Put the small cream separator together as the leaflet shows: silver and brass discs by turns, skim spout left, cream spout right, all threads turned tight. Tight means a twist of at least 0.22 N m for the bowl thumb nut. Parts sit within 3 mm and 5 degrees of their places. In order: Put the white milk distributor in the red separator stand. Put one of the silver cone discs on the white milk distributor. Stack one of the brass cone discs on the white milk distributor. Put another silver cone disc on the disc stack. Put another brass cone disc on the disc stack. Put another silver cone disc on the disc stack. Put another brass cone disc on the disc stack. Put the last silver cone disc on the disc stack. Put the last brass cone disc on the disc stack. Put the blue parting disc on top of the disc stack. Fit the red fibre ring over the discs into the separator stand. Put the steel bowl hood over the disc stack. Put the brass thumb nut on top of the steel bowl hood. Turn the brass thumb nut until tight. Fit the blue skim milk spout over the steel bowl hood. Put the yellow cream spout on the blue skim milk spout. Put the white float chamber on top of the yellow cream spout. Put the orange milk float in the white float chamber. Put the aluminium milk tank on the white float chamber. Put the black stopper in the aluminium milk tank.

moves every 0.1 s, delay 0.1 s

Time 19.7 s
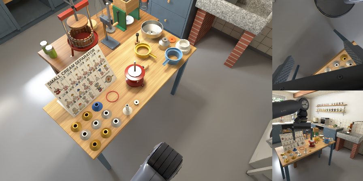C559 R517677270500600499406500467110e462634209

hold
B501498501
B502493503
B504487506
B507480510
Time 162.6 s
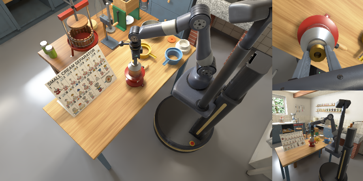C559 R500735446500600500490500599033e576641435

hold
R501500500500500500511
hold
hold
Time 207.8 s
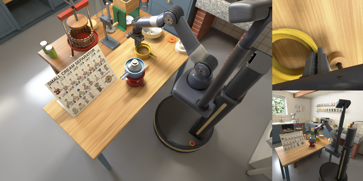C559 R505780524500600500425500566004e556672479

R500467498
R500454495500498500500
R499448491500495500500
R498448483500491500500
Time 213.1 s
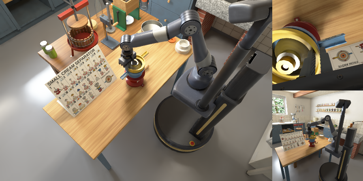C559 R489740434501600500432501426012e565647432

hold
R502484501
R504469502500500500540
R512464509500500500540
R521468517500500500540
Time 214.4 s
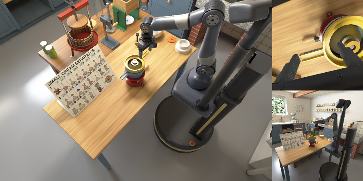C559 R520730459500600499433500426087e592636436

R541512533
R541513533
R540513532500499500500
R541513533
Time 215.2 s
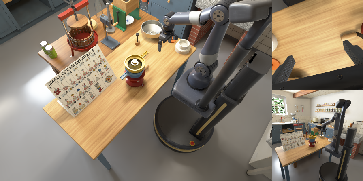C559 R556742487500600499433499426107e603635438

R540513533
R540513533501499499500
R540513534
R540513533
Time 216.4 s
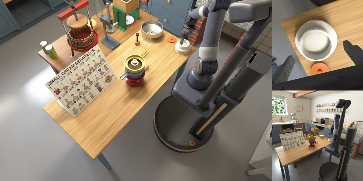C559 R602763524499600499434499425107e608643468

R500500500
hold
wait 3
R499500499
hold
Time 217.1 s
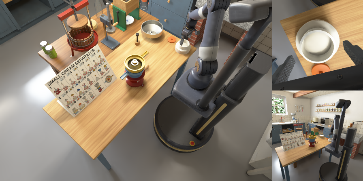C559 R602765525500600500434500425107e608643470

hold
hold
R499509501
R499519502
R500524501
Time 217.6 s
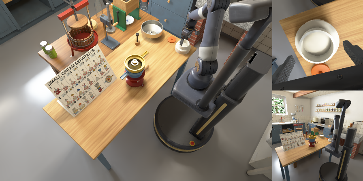C559 R602767525500600500434500425107e607644471

R500524500
R500518500
R500509500
hold
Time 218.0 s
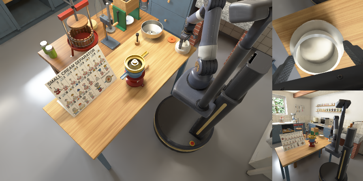C559 R601776525500600499434499425107e607648478

hold
R500500500501500500469
hold
hold
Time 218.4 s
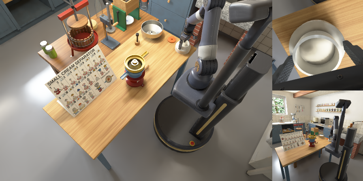C559 R601778525500600500434500425105e607649479

hold
hold
hold
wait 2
R500483499
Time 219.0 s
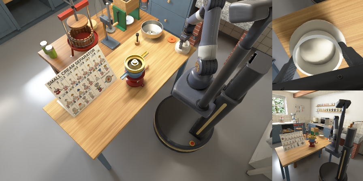C559 R601778525500600500434500425089e607649479

R499466499
R496454496
R491449493
R484448487499500500500
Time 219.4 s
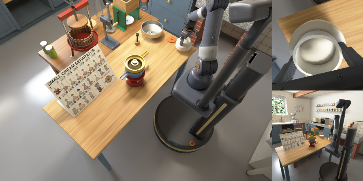C559 R601768525500600501434500425089e607643469

R477453481
R470460477
R465465473
R462472471
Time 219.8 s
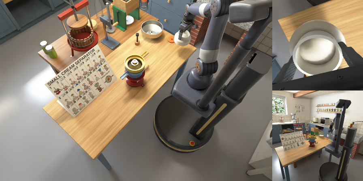C559 R593747518500600500434500425089e607637450

R460478469
R458483467
R458486466
R456487466
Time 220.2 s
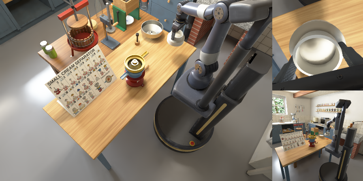C559 R574734504501600501434501425089e607635438

R456487466
R456488466
R456488466
R456488466
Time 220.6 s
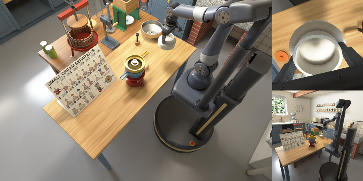C559 R555728489501600501434501425089e608634433

R456488466
R456488466
R456488466
R456488466
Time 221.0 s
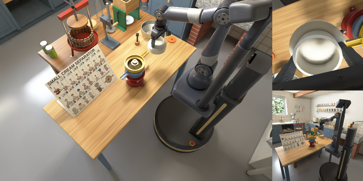C559 R539723476500600501434501425089e604634434

R456488466
R455488466
R456489466
R458492468498499500500
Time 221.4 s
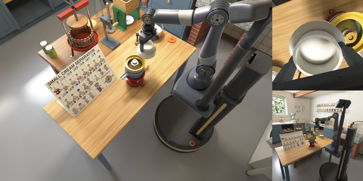C559 R517717459500600501434501425089e594636435

R462497471
R474508480
R488515490500500501500
R497511497
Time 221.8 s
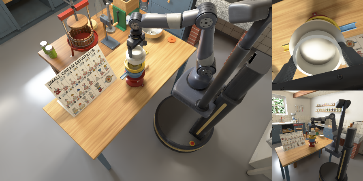C559 R501716447501600500434501425089e582639434

R500504500
hold
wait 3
R502499501
hold
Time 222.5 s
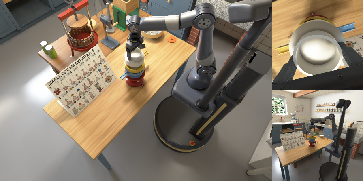C559 R500719446500600500434500425089e581640434

R502499501
hold
hold
R501510501
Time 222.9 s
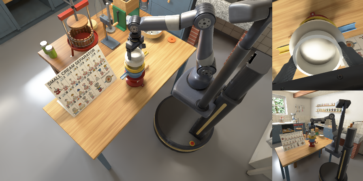C559 R500719446500600500434500425089e581639434

R501520501
R501520501
R501515500
R502512500
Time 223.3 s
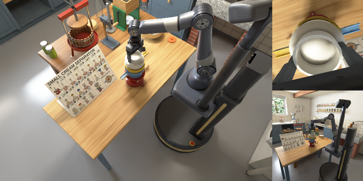C559 R500726447500600500434500425089e579640435

R501509500
R501504501
R501501501500500500513
R501500500
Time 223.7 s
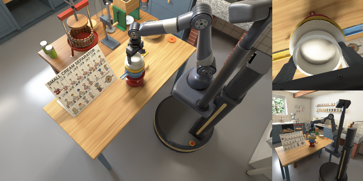C559 R500730447500600500434500425089e578641435

hold
hold
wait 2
R501497500
R501492500e500492500
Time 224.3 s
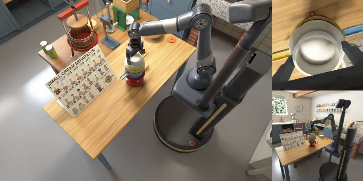C559 R500730447500600500434500425102e578641435

R501484500e500484500
R502478501e501479500
R502474501e502478500
R501474500e501478500
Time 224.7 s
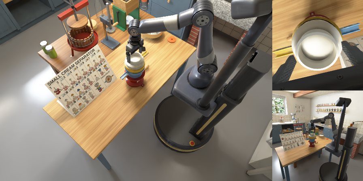C559 R500724447500600500434500425102e578635435

R500476500e500479500
R501480500e499480500
R501480501e500480500
R501480501e500480500
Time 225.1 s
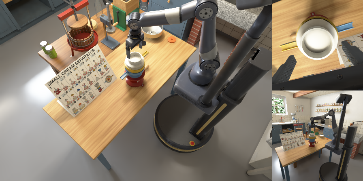C559 R500713446500600500434500425102e579625435

R501481501e500480500
R501485500e498480500
R501492500e498487500
hold
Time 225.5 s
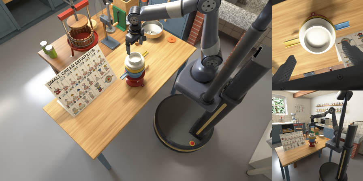C559 R500705447500600500434500425102e578617435

hold
hold
hold
R509505511500500500460
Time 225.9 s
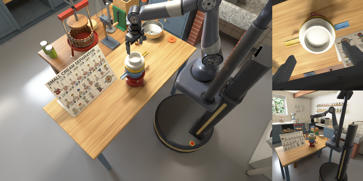C559 R500705447500600500434500425102e578616435

R518512522500501500460
R525516531500501500460
R529520537500500500460
R531521539500500500460
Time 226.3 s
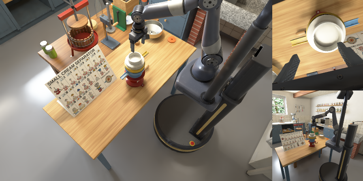C559 R505709453500600500434500425085e580615437

R530521538501500500462
R531522538
R530522538
R530521538
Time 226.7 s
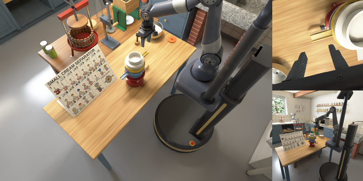C559 R520720471500600500434500425045e583614442

R530521538
R530522538
R530523538
R530522538
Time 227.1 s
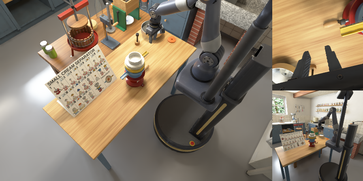C559 R533730488500600500434500425034e584616450

R530521538
R530521538
R530522538
R530522538
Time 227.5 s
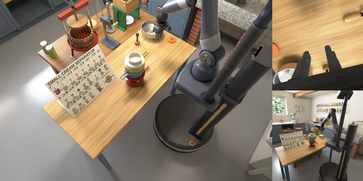C559 R546740505500600499434500425034e584620462

R530522538
R530522538
R530521537
R530522537
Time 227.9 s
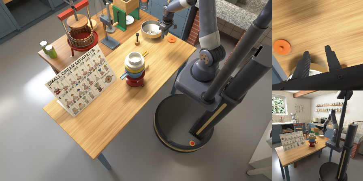C559 R559750522500600499434499425034e585626476

R530522537
R530522538501501500500
R530522537
R529525536
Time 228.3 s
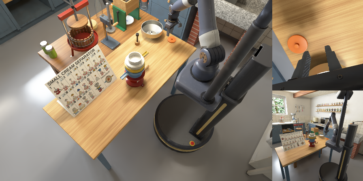C559 R570758536500600499434499425034e590635489

R526528532
R517529521
R508525510
R503515503
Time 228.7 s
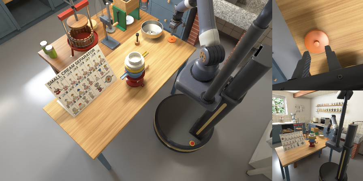C559 R582772552500600499434499425034e595647501

hold
hold
hold
hold
hold
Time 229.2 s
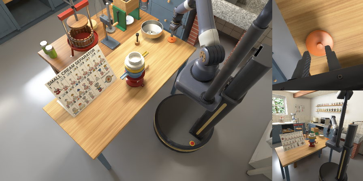C559 R583776553500600500433500425034e595650504

hold
R499499498
hold
hold
hold
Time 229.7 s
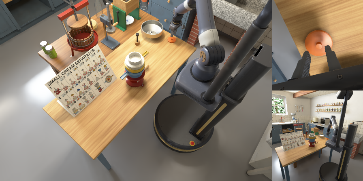C559 R582775552500600500434500425034e594649503

R500514498
R498526497
R498524498
R500516499
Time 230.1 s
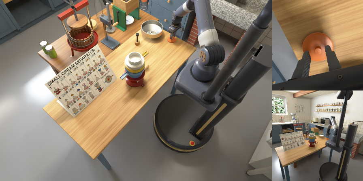C559 R582781552500600500434500425034e593653506

R501507499
hold
hold
R500499499500499500466
hold
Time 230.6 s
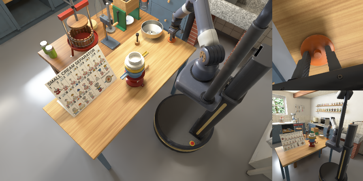C559 R582786551500600500434500425034e593656507

R500500500
hold
hold
hold
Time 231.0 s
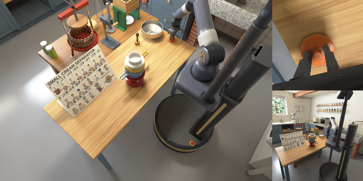C559 R582786552500600500434500425029e593656507

hold
hold
hold
hold
R499484497
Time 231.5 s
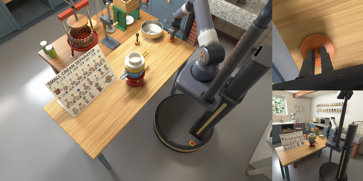C559 R582786552500600500434500425014e593656507

R496469493
R488462484
R481464474
R475468467
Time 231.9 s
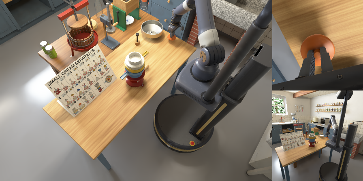C559 R578773547500600500434500425014e592648502

R472473463
R471475462
R471475462
R472476462
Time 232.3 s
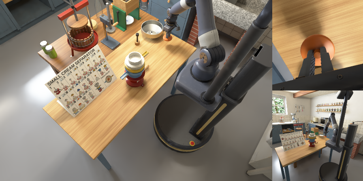C559 R566761531500600500434501425014e587635488

R472476462
R471476462
R471475462
R472475462
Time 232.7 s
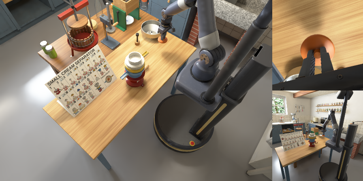C559 R553751514500600501434501425014e582626474

R471475462
R471476462
R472476463
R472475462
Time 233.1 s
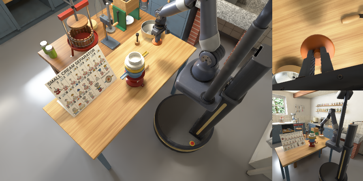C559 R540740497500600501434501425014e581620460

R471475462
R471476462
R471476463
R472476463
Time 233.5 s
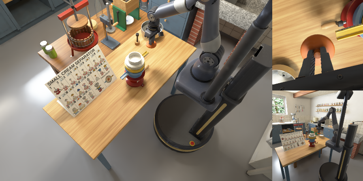C559 R528729481500600501434501425014e582616449

R471475462499500501500
R471475462
R472476463499500500500
R471475462
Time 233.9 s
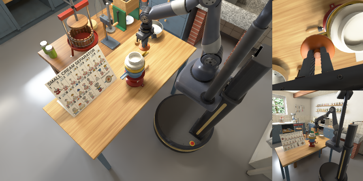C559 R516720466500600501434501425014e582615441

R472477463
R476488468
R480499474
R488512484
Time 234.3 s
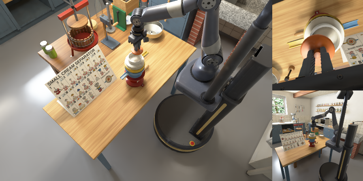C559 R504711451500600501434501425014e578616436

R495519493
R500514498
R501505500
hold
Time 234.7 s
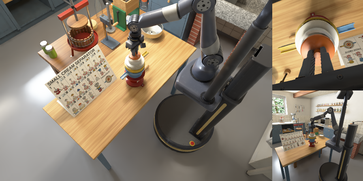C559 R500717446500600500434500425014e573618435

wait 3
R502499501
R502499502
hold
hold
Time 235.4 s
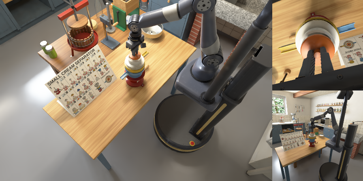C559 R501717446500600500434500425014e573618435

hold
R501508500
R501516500
R501520500
R501520500
